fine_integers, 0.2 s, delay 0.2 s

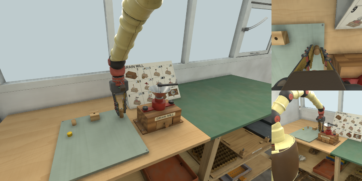R 752 -201 46, -1 0 -100, -35 -94 1, 25. Base. Camera 231 163 428, 68 -63 -38, -69 -73 -2
75232,-20085,4576,30885,-5539,-225,2516,0,0,0

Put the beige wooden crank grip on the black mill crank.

74480,-20973,12368,30663,-6644,-157,21,-1,0,0
